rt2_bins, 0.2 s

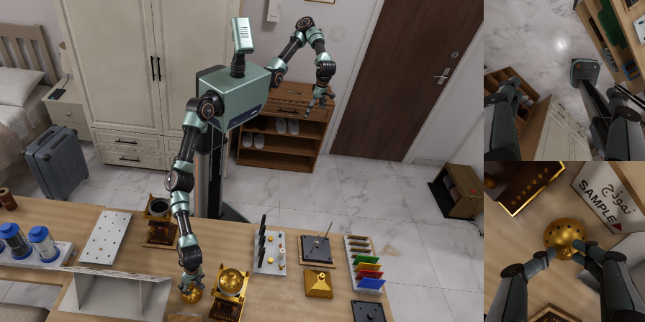R 453 -609 68, 0 0 -100, -8 -100 0, 24, tips 0 -21 145, 12 20 146, -12 20 147. L 314 326 481, 0 0 -100, 0 -100 0, 126, tips 0 75 145, 12 -74 147, -12 -74 147. Base. Camera 960 -1009 1377, -47 57 -67, 72 69 9

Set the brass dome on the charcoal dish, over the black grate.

0 128 128 127 128 128 128 225 128 131 128 128 124 128 128 124 128 128 128 128 128 128 128 0 128 128 128 128 128 128 128 128 128 128 128 128
